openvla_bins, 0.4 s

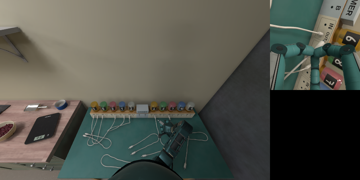R 218 271 765, -27 -8 96, 16 -99 -3, 0, tips 0 -10 137, 4 3 135, -9 5 138. Base. Head 17 43. Camera 801, 0 -73 -68

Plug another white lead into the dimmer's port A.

74 120 136 114 146 184 27 128 130 126 127 127 126 130 127 125 128 128 128 128 128
